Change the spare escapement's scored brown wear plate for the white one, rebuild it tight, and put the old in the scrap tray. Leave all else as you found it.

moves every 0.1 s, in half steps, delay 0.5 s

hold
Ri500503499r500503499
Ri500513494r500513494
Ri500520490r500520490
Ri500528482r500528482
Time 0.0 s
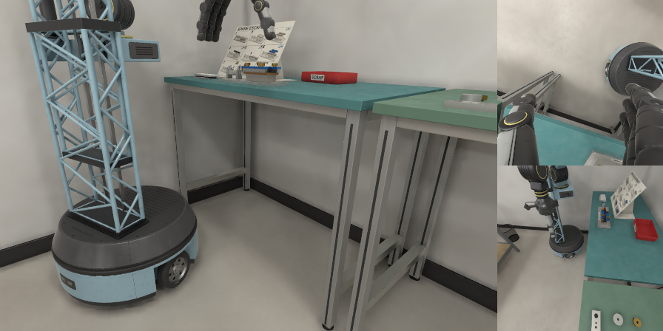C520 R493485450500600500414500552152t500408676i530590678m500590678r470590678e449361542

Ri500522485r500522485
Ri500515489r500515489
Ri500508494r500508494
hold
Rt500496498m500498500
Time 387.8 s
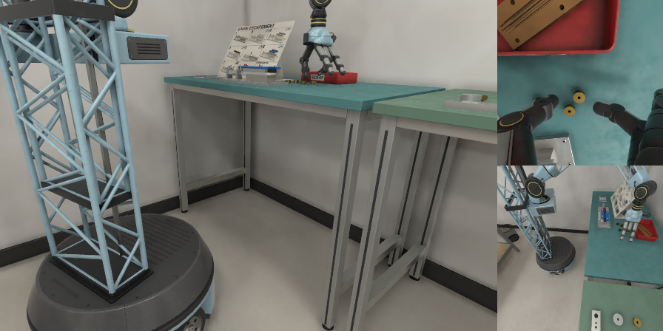C520 R569515561500600500548500413056t500451675i530625657m500530660r470624657e466393564

Rt500498505i500496503m500492497r500495505
Rt500497500i500500499m500500499r500501500
Rt500503497i500501499m500503501
hold
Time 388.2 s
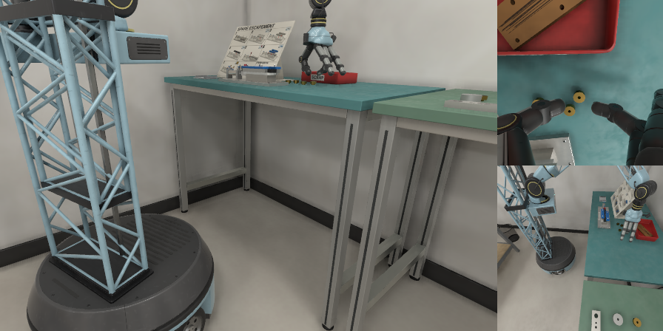C520 R569515561500600500548500413041t500465658i530625657m500529660r470624657e466393564

Rm500502501
Rt500503499
Rt500503500
hold
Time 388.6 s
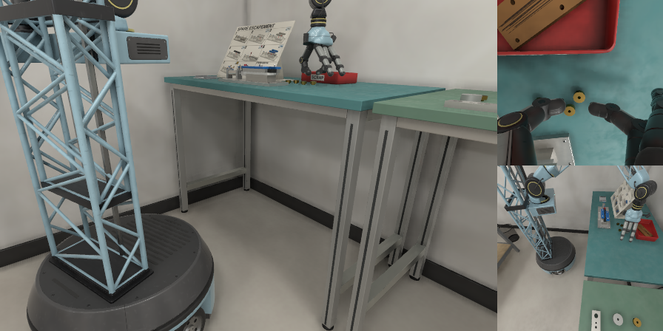C520 R569515561500600500548500413037t500464660i530622659m500525659r470623658e466393564

hold
R500510502t500501500
R500522502
R500536500
R500542500
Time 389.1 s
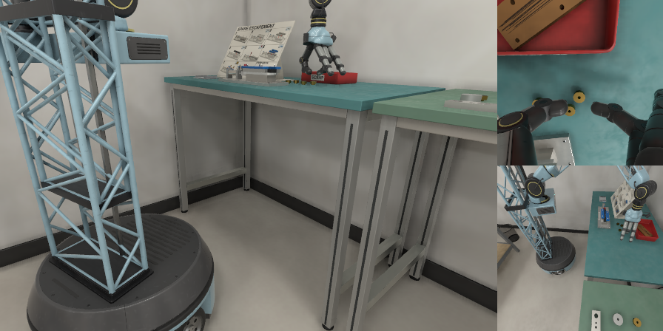C520 R569515561500600500548500413036t500468658i530625657m500528660r470623658e466393564

R498536500
R498524502
R500510500
hold
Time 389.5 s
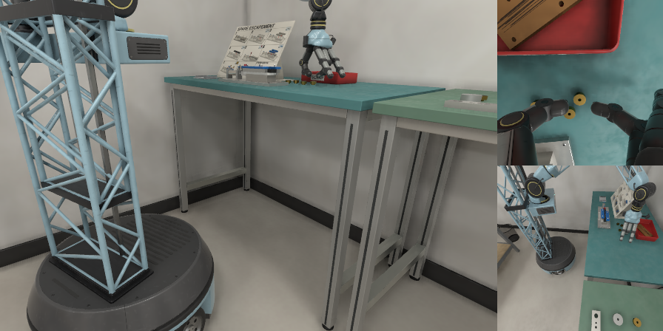C520 R569518561500600500548500413035t500469658i530625657m500528660r470623658e466394564

hold
Rt500502500m500498500
Rt500505500m500495500
Rt500508500
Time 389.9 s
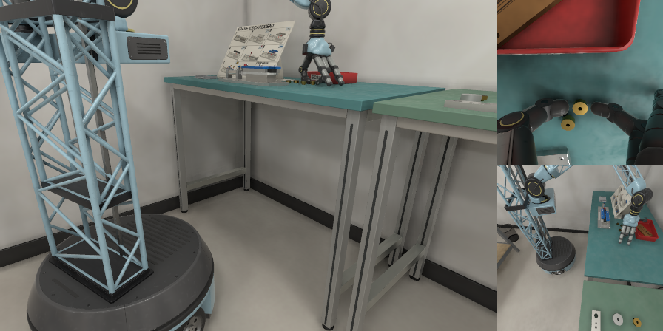C520 R569524561500600500548500413035t500470658i530625657m500528660r470623658e468397565

Rt500504500m500495500
Rt500503500m500495500
Rt500502500m500495500
Rt500502500
Rt500499499m500499499
Rt500502498i500497503m500495497r500499500
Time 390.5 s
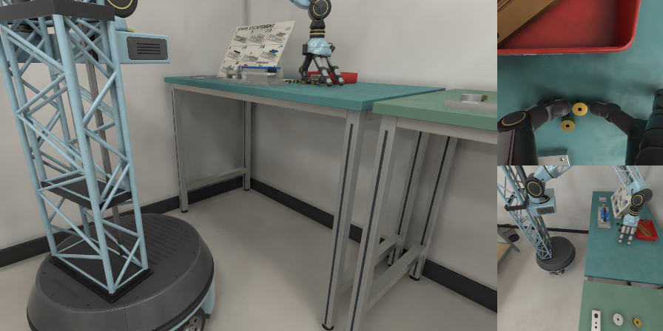C520 R569525561500600500548500413028t500473658i530625657m500524660r470623658e469397565

Rt500504497i500493506m500491495r500495504
Rt500506497i500493506m500489495r500492507
Rt500507498i500492506r500492506
R498500500502500500500t500507498i500492506m500490496r500492506
